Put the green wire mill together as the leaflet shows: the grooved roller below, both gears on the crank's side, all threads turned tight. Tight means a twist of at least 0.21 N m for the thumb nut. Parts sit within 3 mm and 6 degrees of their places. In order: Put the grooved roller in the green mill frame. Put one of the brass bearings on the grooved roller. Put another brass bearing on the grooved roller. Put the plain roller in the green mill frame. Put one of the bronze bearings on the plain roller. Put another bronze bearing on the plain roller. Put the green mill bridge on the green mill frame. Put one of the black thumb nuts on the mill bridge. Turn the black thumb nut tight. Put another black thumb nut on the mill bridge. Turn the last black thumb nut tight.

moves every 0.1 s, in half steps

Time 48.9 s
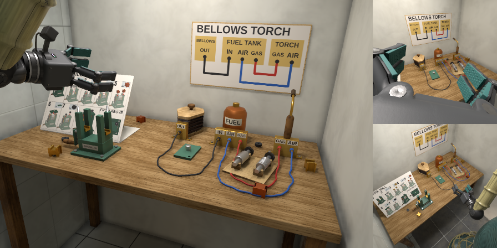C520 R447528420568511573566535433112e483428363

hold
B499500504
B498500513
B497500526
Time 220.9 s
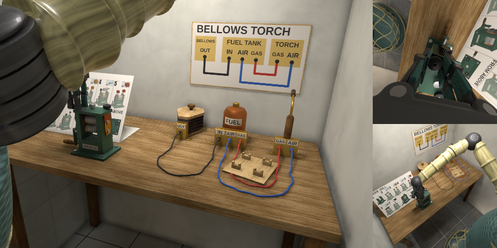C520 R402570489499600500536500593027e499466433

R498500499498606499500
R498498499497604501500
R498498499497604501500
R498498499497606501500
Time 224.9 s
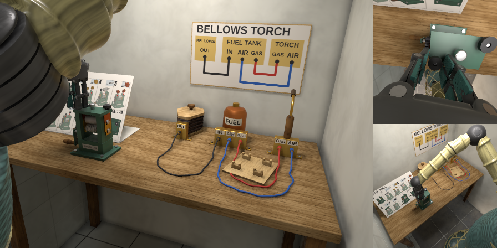C520 R402570489499600500588501453034e486448430

R500500500500466500500
R500500500500456500500
R498500499500430500500
R500500500500404500500e529538510
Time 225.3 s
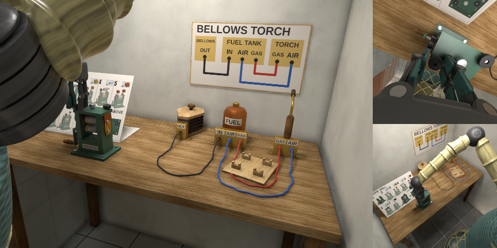C520 R402570489499600500599500489034e490454431

R502500501500394500500
R500502500500394500500
R500500500502396501500
R498500499502396501500
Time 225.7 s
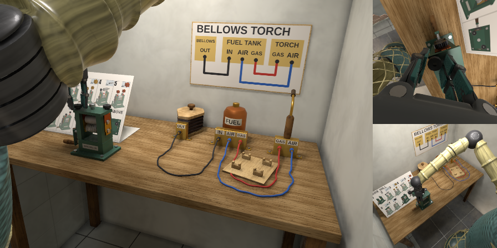C520 R402570489499600500577501564034e497463433

R499500497500396500500
R500500500500394500500
R499502502500394500500
R500502500500396500500
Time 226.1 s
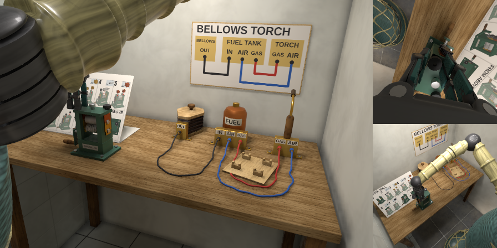C520 R402570489499600499508501600034e501471434

R500500500502396501500
R498500499502394501500
R498500499501394498500
R498500499501396498500
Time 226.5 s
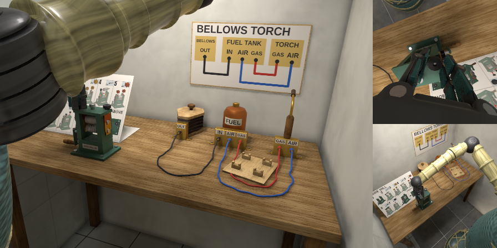C520 R402570489499600500434500575034e504478435

R500500500500396500500
R501500498500394500500
R500500500500396500500
R500500500500398500500
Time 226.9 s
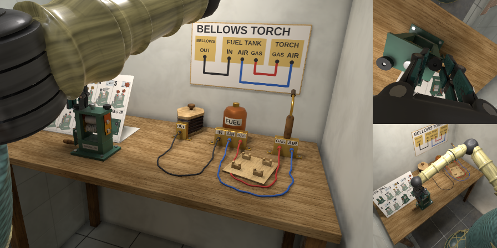C520 R402570489500600500400500506034e507483436

R498500499500406500500
R500500500500422500500
R500500500502444501500
R498500499502472501500
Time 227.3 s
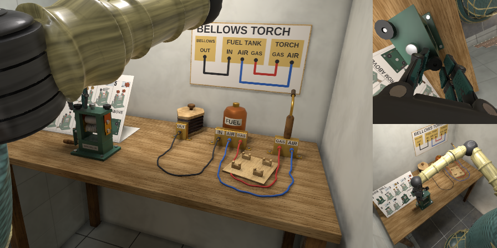C520 R402570489499600500414499449034e508487436

R498500499
hold
hold
R500500500498524499485
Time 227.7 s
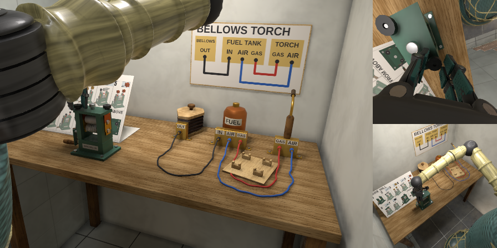C520 R402570489499600500415499448034e508487436

R500500500498550499500
R497500501500574500500
R499498502500592500500e497484498
R499498502500600500500
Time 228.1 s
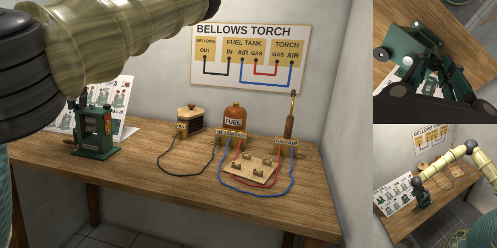C520 R402570489499600499400499505027e507484436

R500498500500604500500
R500498500500604500490
R500498500500604500500
R500498500500606500500
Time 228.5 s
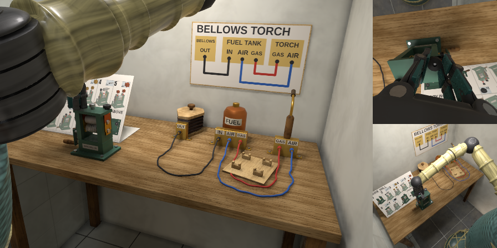C520 R402570489499600500433499575027e505478435

R500498500498606499500
R500498500498606499500
R500498500498606499500
R500498500498604499500
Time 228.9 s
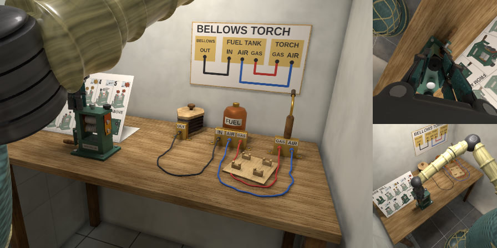C520 R402570489499600500507500600027e502471435

R500498500497604501500
R500498500497606501500
R500498500497606501500
R500498500497604501500
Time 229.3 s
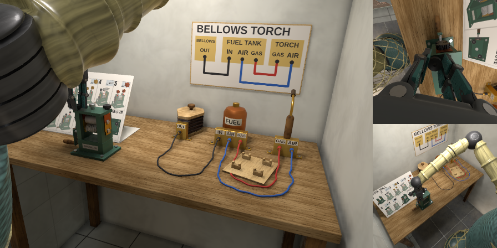C520 R402570489500600500576500565027e497464433

R499498497497606501500
R499498497497606501500
R499498497497608501500
R498498499497610501500
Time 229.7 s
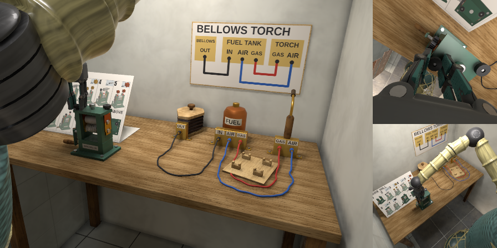C520 R402570489500600500599500489027e491455431

R498498499499610502500
R498498499499602502500
R498498499499576502500
R498498499499550502500
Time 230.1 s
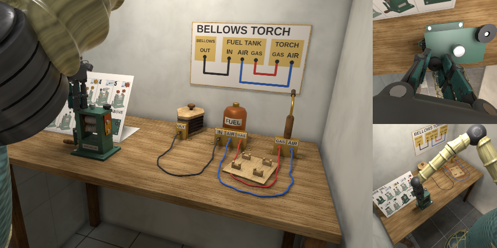C520 R402571489500600500571500430027e483446429

R498498499499538502500
R498498499499536502500
R497496498500536500500
R497496498500536500500e477480491
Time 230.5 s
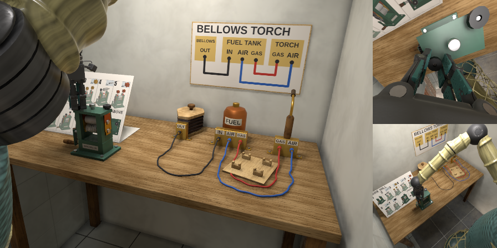C520 R402571489500600500549500413027e479443428

R497496498499536502500
R497496498499536502500
R497496498500536500500
R497496498500536500500
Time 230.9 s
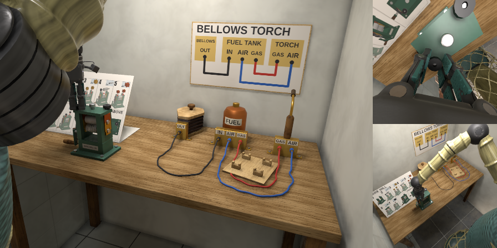C520 R402571489500600500523500403027e474439427

R497496498500536500500
R497496498500542500500
R497496498499570502500
R496496500499592502500e436462482
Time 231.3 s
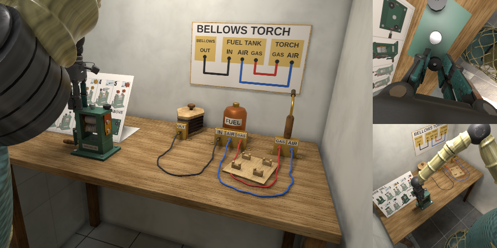C520 R402571489499600500478500402027e468434425

R496496500500582500500
R496496500500554500510
R496496500500504500507
R497496501500458500500
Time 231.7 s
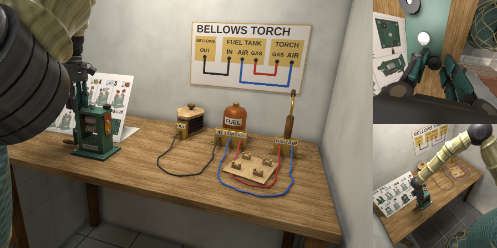C520 R402570489499600500457500410034e459430422

R500498500500422500500
R501500498500398500500
R503502499500390500500
R500500500500390500500
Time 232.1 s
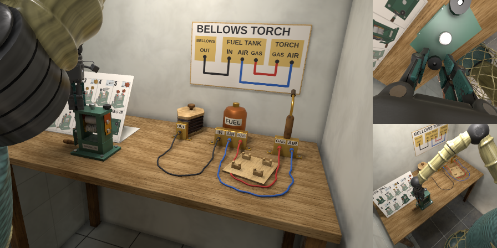C520 R402570489499600499530500405034e473438426

R500500500500390500500
R500500500502390501500
R500502500502390501500
R500502500500390500500
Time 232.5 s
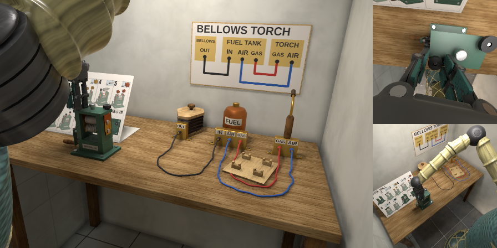C520 R402570489499600500586501449034e486450430

R500500500500390500500
R500500500502392501500e534540509
R500500500502392501500
R498500499501394498500
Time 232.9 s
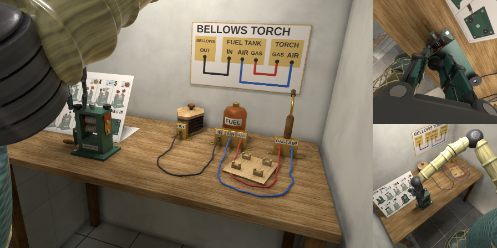C520 R402570489499600500592501539034e495459432

R498502499501396498500
R498502499500396500500
R500500500500396500500
R500500500500396500500
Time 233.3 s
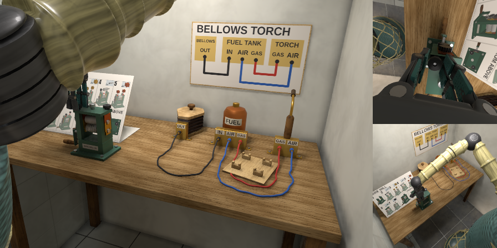C520 R402570489500600500537500593034e500468434

R500500500500394500500
R500502500500394500500
R500500500500396500500
R500500500500396500500
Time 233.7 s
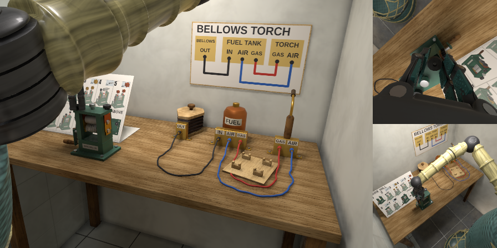C520 R402570489500600500459500591034e503475435

R498498499500396500500
R498500499500396500500
R500500500502396501500
R500502500502398501500
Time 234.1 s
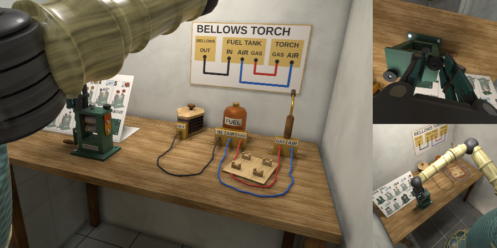C520 R402570489499600500406499535034e506481436

R500500500500398500500
R498500499500400500500
R498500499500404500500
R500500500501420498500
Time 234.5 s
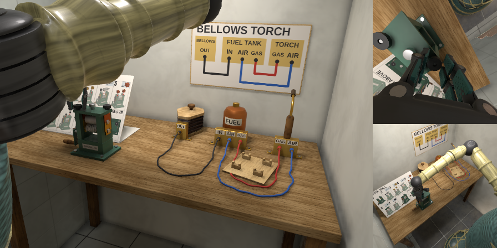C520 R402570489499600499407499464034e508486436

R500500500500442500500
R498500499500470500500
hold
hold
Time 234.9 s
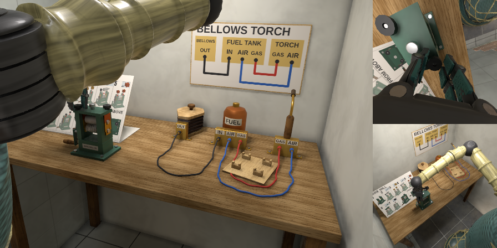C520 R402570489500600500416499446034e508487436

R500500500500504500485
R500500500500524500500e503504499
R500500500500548500500
R498500499500572500500
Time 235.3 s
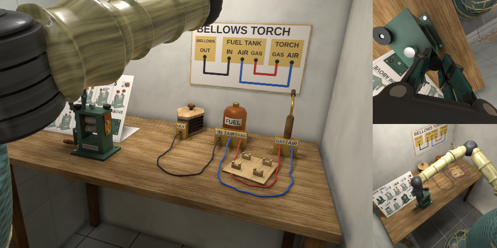C520 R402570489499600500405499469027e508487436

R498500499500590500500
R498500499500598500500
R500500500500600500500
R500500500500602500500
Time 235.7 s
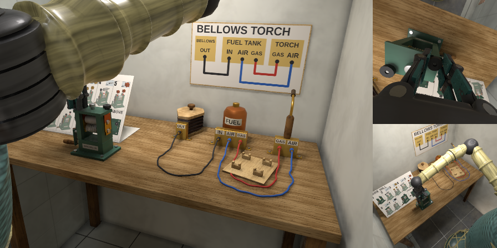C520 R402570489500600500409500541027e506482436

R500500500500604500500
R500500500499606502500
R500500500499606502500
R500500500500604500500
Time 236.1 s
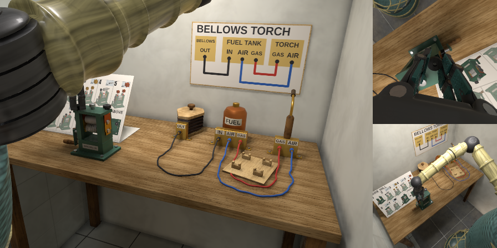C520 R402570489499600500466500594027e504476435

R498500499500604500500
R498500499500606500500
R498500499497606501500
R500498500497604501500
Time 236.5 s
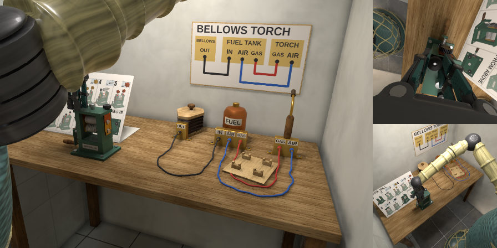C520 R402571489499600500544500590027e500469434

R500498500497604501500
R498498499498606499500
R498498499497606501500
R498498499499606502500
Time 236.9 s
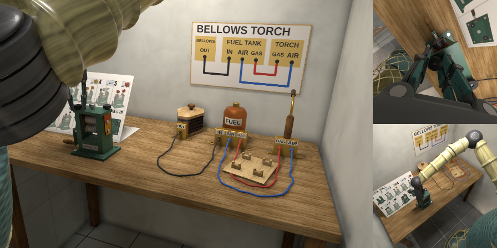C520 R402571489500600500595500531027e495461433

R498498499499606502500
R498498499497608501500
R498498499497610501500
R498498499499612502500
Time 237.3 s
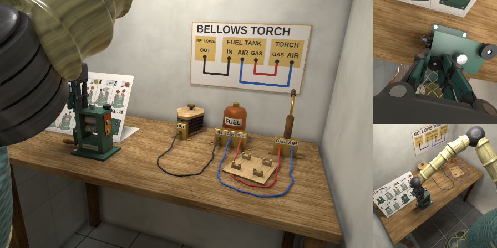C520 R402571489500600500587500451027e488452431

R498498499500610500500
R498498499500604500500
R498498499500580500500
R498498499500552500500
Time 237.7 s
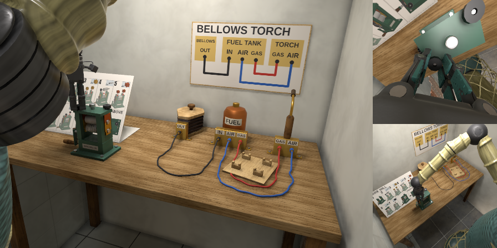C520 R402571489500600500537500407027e479443428

R498498499500538500500
R498498499500536500500
R498498499500536500500
R498498499499542502500e472478492
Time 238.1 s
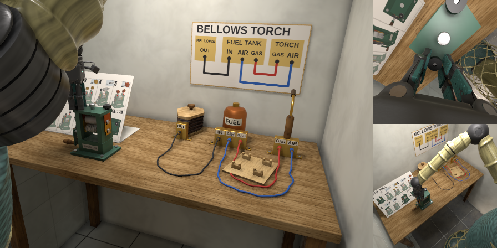C520 R402571489500600500510500400027e474439427

R498498499499568502500
R498498499500590500500
R498498499498582499500
R498496499498558499510
